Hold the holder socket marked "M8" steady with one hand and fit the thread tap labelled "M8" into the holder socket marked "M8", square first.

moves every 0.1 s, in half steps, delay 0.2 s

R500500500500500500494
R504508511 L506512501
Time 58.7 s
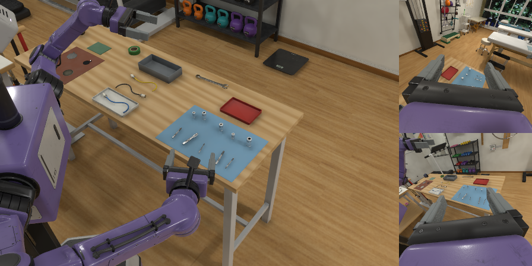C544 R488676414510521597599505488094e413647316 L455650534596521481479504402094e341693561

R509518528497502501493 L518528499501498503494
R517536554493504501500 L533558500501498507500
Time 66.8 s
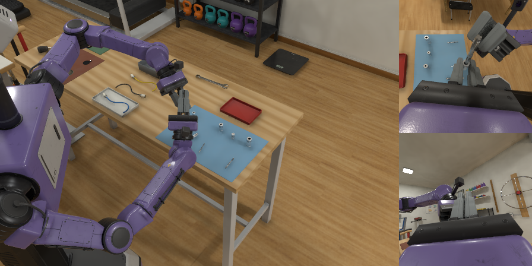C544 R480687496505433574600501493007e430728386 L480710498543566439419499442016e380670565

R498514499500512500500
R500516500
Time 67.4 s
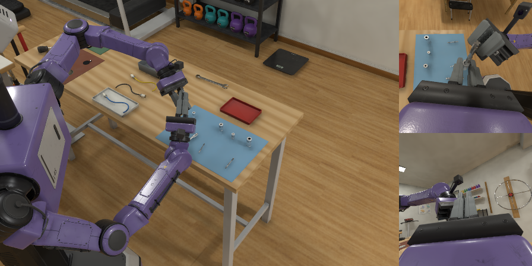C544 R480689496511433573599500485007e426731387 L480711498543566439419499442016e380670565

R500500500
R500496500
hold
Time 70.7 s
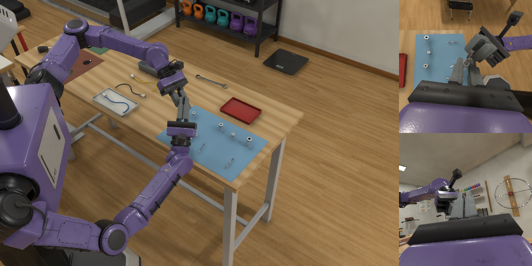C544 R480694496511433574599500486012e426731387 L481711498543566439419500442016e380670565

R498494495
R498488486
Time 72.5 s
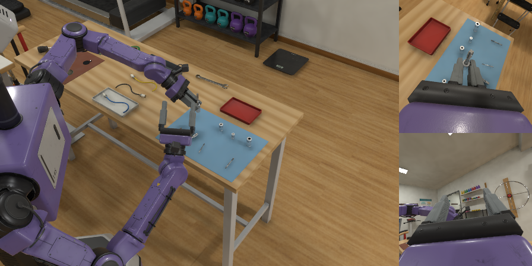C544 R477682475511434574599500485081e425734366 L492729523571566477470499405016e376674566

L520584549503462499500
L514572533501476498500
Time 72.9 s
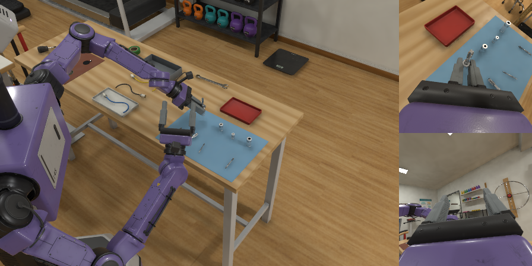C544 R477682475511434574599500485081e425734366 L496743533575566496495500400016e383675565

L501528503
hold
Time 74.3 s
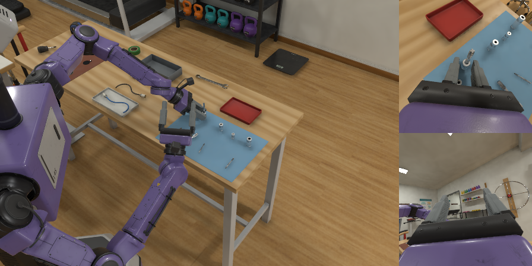C544 R477682475511434574599500485081e425734366 L496749535575566497497499400043e385676564

L412432504
L407426502500500500518
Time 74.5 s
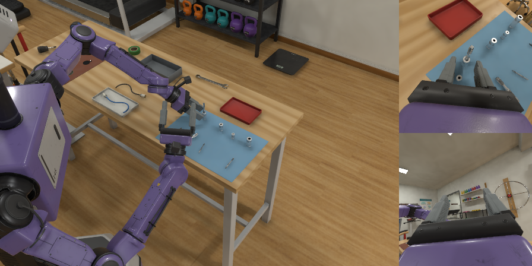C544 R477682475511434574599500486081e425734366 L491745535575566497497500400062e378677566

L416434501
L435448499
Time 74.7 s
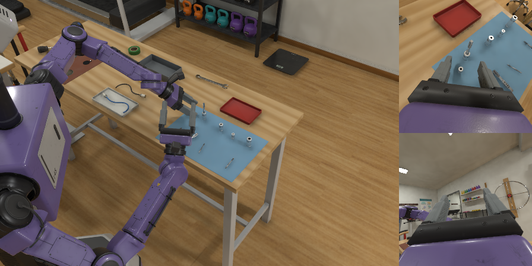C544 R477682475511434574599500486081e425734366 L484740536575566498497500400080e368679567

R500500500 L461468500
hold
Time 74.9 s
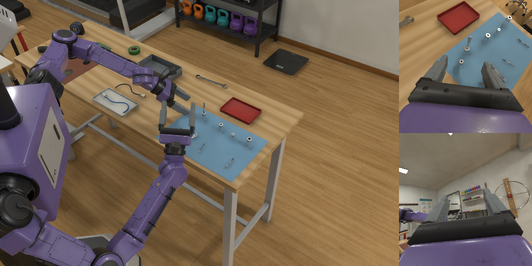C544 R477682475511434574599500486081e425734366 L478735536575566498497500400080e360682567

hold
hold
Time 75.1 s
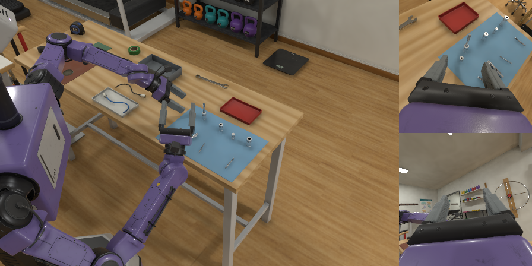C544 R477682475511434574599500486081e425734366 L476733535575566497497500400080e358683567

hold
hold
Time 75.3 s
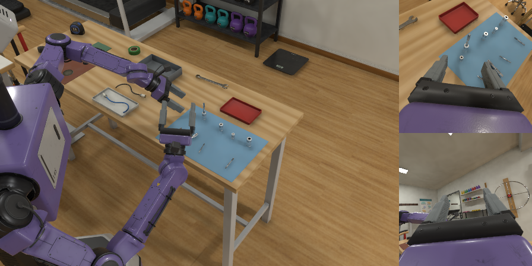C544 R477682476511434574599500485081e425734366 L476733535575566497497500400080e357684566

hold
hold
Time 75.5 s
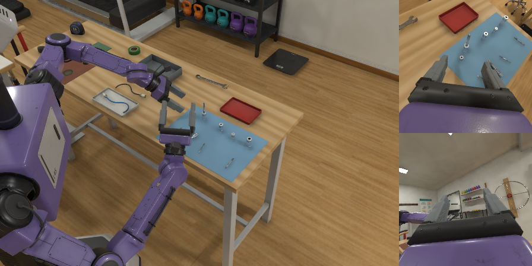C544 R477682476511434574599500485081e425734366 L476733535575566497497500400080e357684566

hold
hold
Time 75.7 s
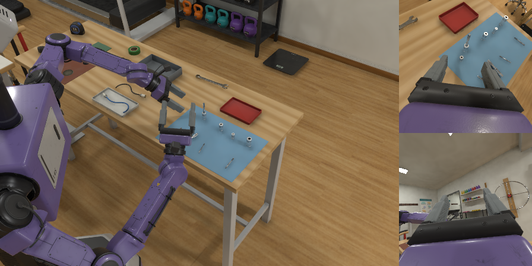C544 R477682476511434574599500485081e425734366 L476733535575566497497500400080e357684566

hold
L498500499
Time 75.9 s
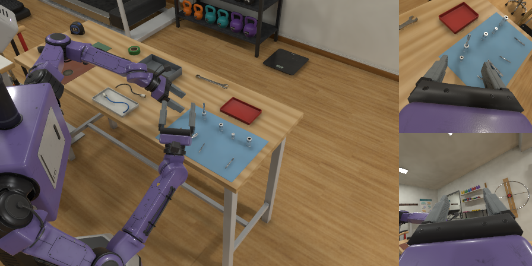C544 R477682476511434574599500485081e425734366 L476733535575566497497500400080e357684566

done
